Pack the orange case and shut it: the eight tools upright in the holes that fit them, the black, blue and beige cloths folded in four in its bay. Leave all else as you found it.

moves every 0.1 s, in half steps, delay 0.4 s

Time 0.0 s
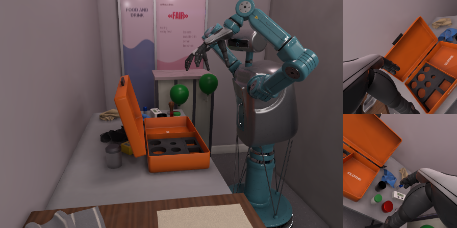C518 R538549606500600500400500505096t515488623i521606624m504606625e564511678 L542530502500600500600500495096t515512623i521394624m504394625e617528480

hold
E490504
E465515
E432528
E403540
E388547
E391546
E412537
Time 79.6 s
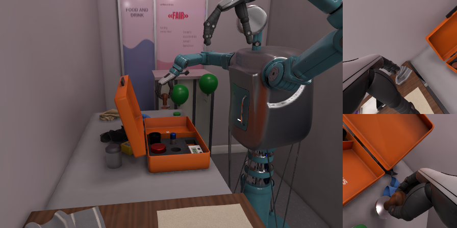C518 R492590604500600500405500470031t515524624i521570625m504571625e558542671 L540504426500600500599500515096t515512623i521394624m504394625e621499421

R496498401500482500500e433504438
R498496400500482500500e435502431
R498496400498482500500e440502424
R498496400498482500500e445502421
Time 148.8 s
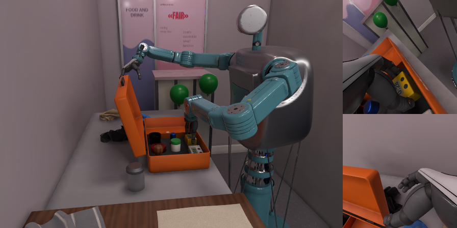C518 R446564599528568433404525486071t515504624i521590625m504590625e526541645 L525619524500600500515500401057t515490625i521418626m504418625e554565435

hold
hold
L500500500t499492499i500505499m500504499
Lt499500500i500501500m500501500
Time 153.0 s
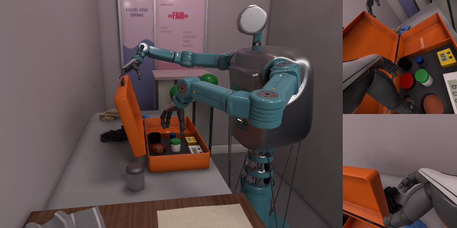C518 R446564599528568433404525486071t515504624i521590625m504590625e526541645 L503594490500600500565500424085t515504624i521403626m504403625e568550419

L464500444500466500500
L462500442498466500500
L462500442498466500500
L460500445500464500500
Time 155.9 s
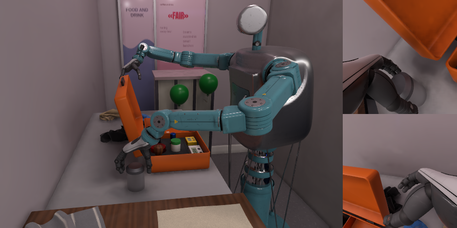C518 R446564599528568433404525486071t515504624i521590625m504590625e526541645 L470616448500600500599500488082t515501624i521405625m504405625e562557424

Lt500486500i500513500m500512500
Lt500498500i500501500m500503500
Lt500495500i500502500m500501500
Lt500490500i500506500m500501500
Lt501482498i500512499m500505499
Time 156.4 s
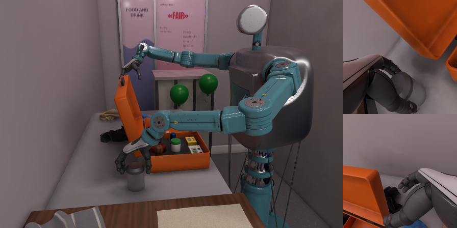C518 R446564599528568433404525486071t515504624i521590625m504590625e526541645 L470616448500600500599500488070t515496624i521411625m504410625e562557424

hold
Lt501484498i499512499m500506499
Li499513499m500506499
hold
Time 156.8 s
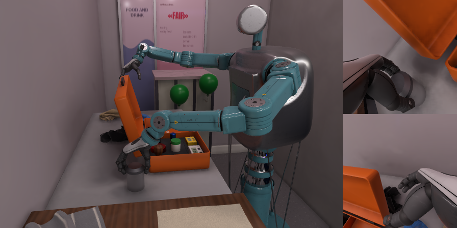C518 R446564599528568433404525486071t515504624i521590625m504590625e526541645 L470616448500600500599500488059t515489624i521416625m504415625e563557424

hold
L508478500
L516454499
L526432499
L537424503
L553430512500508500500e539466470
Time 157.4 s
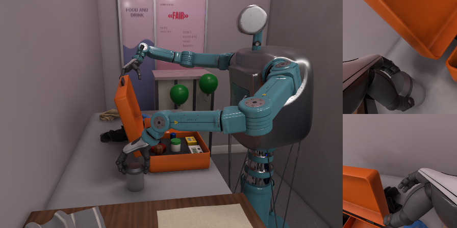C518 R446564599528568433404525486071t515504624i521590625m504590625e526541645 L470616448500600500599500488056t515488624i521417625m504416625e563557424

L567444519500516500500e549468468
L577456527502520500500
L582466534502522498500
L580474545500524498500
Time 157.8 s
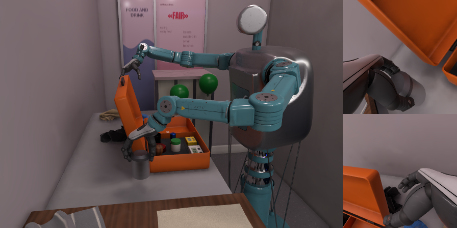C518 R446564599528568432404525486071t515504624i521590625m504590625e526541645 L477602448500600500599500487056t515488624i521417625m504416625e567552420

L572478555500524498500
L557486570502522498500
L546494585502518500500
L537500591500518500500
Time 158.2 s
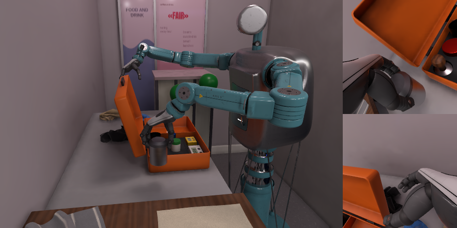C518 R446564599528568432404525486071t515504624i521590625m504590625e526541645 L493593455499600500596501473056t515488624i521417625m504416625e579547413

L532504589500516498500
L525518575502514498500e470510512
L517536556502510500500e478514511
L509548535e485520509
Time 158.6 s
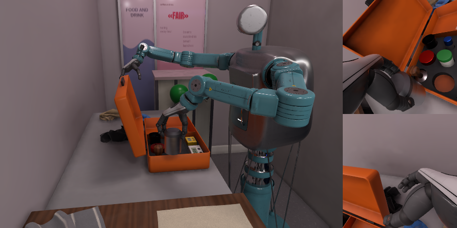C518 R446564599528568433404525486071t515504624i521590625m504590625e526541645 L505591470499600500591501459056t515488624i521417625m504416625e582546412

L504554520e491522508
L500548510
L499538504
L500520502
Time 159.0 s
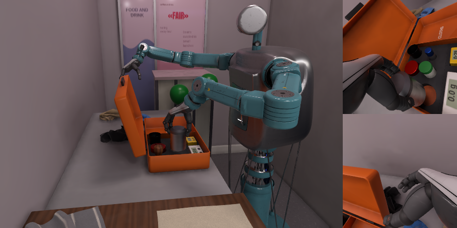C518 R446564599528568433404525486071t515504624i521590625m504590625e526541645 L509596485500600500587500451056t515488624i521417625m504416625e576549415

hold
L500500500
hold
L500500500
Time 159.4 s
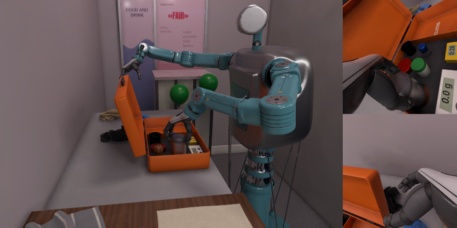C518 R446564599528568433404525486071t515504624i521590625m504590625e526541645 L510605487500600500587500451056t515488624i521417625m504416625e574553416

L502504502
L502508502
L502510502
L502510500
L500510500
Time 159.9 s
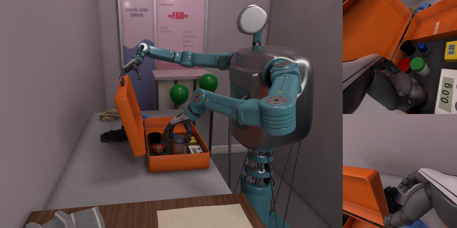C518 R446564599528568433404525486071t515504624i521590625m504590625e526541645 L510606487500600500587501451056t515488624i521417625m504416625e575554416

L500510500
L500510500
L500510500
L500510500
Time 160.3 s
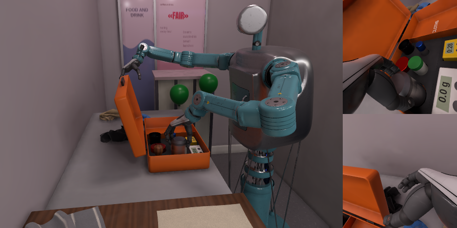C518 R446564599528568433404525486071t515504624i521590625m504590625e526541645 L510608487500600501587500451056t515488624i521417625m504416625e575555416

L500510500
L500510500
L500512500
L500512500
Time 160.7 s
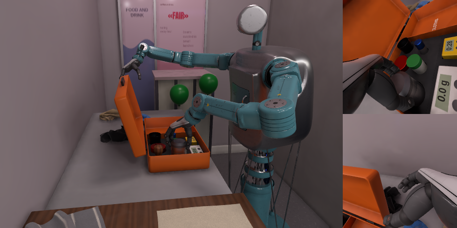C518 R446564599528568433404525486071t515504624i521590625m504590625e526541645 L510610487500600500587500451056t515488624i521417625m504416625e575556416

L500510500
hold
L500500500
hold
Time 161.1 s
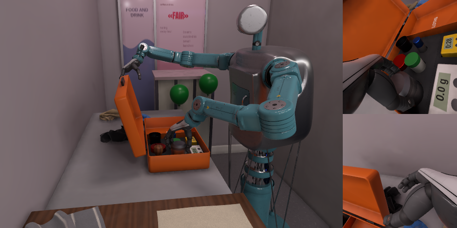C518 R446564599528568433404525486071t515504624i521590625m504590625e526541645 L510613487500600501587501451056t515488624i521417625m504416625e575557417

hold
hold
hold
hold
Lt501487499i499509500m501504500
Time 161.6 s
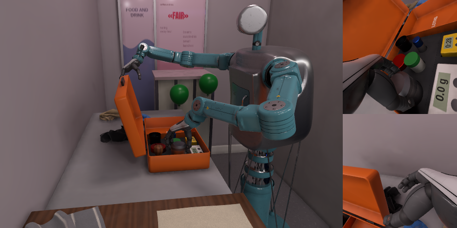C518 R446564599528568433404525486071t515504624i521590625m504590625e526541645 L510613487500600500587500451056t515488624i521418625m504416625e575557417

L502500498t500496500i500503500m500501500
Lt500501500i500499500m500499500
Lt500501500i500499500m500499500
Lt500502500i500499500m500498500
Lt500502500i500498500m500498500
Lt500507500i500495500m500494500
Lt500508500i500492500m500494500
Lt500506500i500495500m500496500
Lm500499500
hold
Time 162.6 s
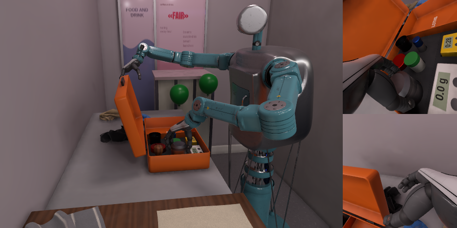C518 R446564599528568433404525486071t515504624i521590625m504590625e526541645 L510613487500600500587501451061t515491624i521415625m504414625e575557417

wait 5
L500496500
L500476500
L500454500
L500442502
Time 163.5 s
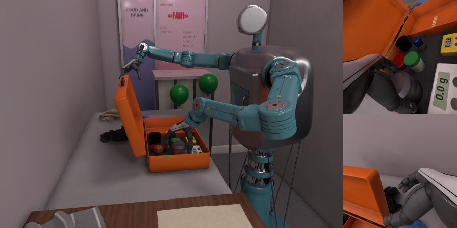C518 R446564599528568433404525486071t515504624i521590625m504590625e526541645 L510613487500600500587501451074t515498624i521408625m504409625e575557417

L500442500
L500442500
L500446500
L500466500
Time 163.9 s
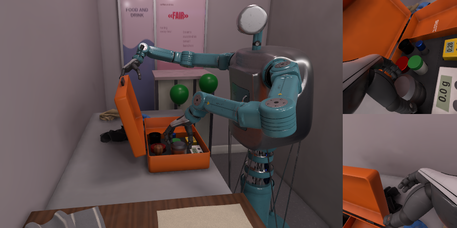C518 R446564599528568433404525486071t515504624i521590625m504590625e526541645 L510607487499600500587501451074t515498624i521408625m504409625e575555416

L500488500
hold
hold
E498500
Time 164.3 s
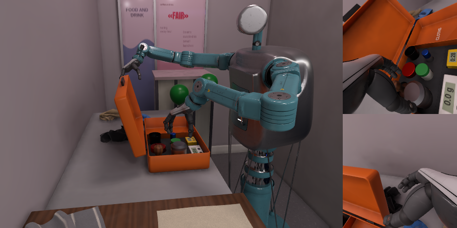C518 R446564599528568433404525486071t515504624i521590625m504590625e526541645 L510595487499600500587501451074t515498624i521408625m504409625e574551416

E482494
E452484
E419473
E393465
E382461
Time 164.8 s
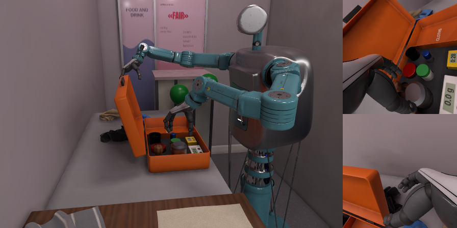C518 R446564599528568433404525486071t515504624i521590625m504590625e526541645 L510594487500600500587501451074t515498624i521408625m504409625e574550416

E388463
E411470
E445482
hold
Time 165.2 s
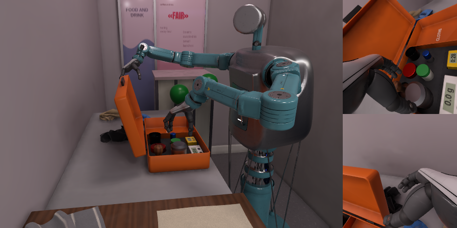C518 R446564599528568433404525486071t515504624i521590625m504590625e526541645 L510594487500600500587501451074t515498624i521408625m504409625e574550416

hold
hold
hold
hold
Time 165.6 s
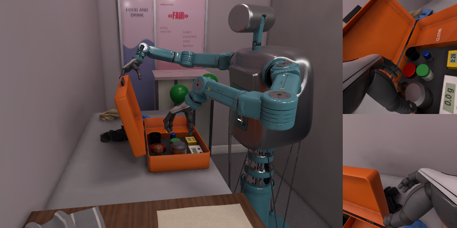C518 R446564599528568433404525486071t515504624i521590625m504590625e526541645 L510594487500600500587501451074t515498624i521408625m504409625e574550416

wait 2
B500494500
B500483500
B500472500
B500461499
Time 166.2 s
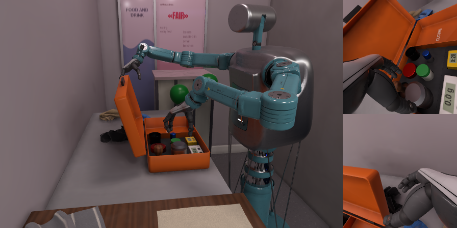C518 R446564599528568433404525486071t515504624i521590625m504590625e526541645 L510594487500600500587501451074t515498624i521408625m504409625e574550416

B500452499
B500446500
B500441500
B499438499
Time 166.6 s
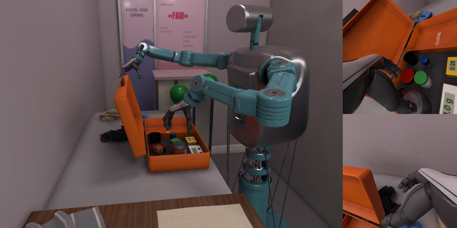C518 R445564608528569433404525486071t515504624i521590625m504590625e525541652 L509595496500600501587501451074t515498624i521408625m504409625e573550422

B499437499
B500438499
B500442499
B500447500
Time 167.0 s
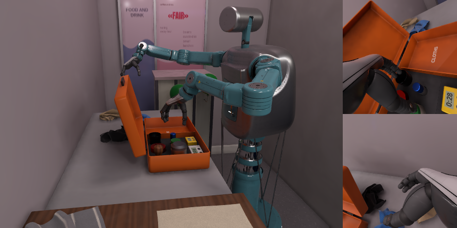C518 R441564633528568433404525486071t515504624i521590625m504590625e522541675 L505595521500600501587501451074t515498624i521408625m504409625e569550446

B500455500
B500464500
B500475499
B500486500
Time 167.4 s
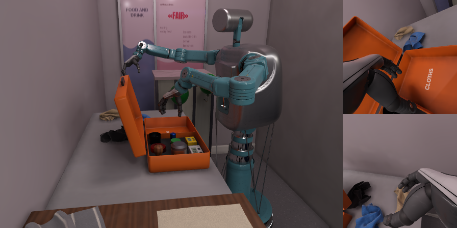C518 R437564661527568432404525486071t515504624i521590625m504590625e518541703 L501595548500600500587500450074t515498624i521408625m504409625e565550473

hold
hold
hold
hold
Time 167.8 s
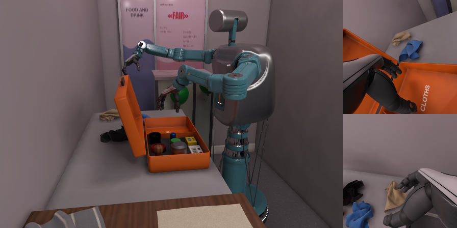C518 R435564675527568432404525486071t515504624i521590625m504590625e516541720 L499594563500600500587500450074t515498624i521408625m504409625e562550490

hold
hold
hold
E505501
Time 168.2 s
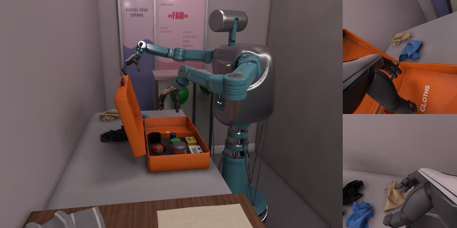C518 R435564675527568432404525486071t515504624i521590625m504590625e515541721 L499595562500600500587501450074t515498624i521408625m504409625e562550491

E525506
E555514
E589523
E616530
E631534
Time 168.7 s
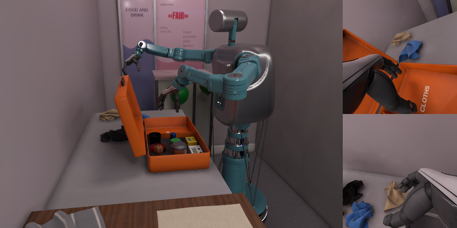C518 R435564675527568432404525486071t515504624i521590625m504590625e515541721 L499594563500600500587501450074t515498624i521408625m504409625e562550491

E631535
E616531
E589524
E553514
